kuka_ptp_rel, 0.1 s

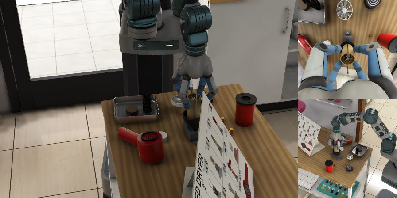R joints 2 -24 33 85 0 62 -35, 635 159 136, 0 0 -100, 54 84 0, 56, tips 0 -37 157, 37 0 157, 0 38 158, -37 0 158. Torso joints 587. Base. Camera 1844 56 901, -84 -2 -53, -1 100 -3

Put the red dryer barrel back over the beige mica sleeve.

PTP_REL {A1 -0.09, A2 0.12, A3 -0.53, A4 -0.42, A5 0.00, A6 0.95, A7 -0.02}
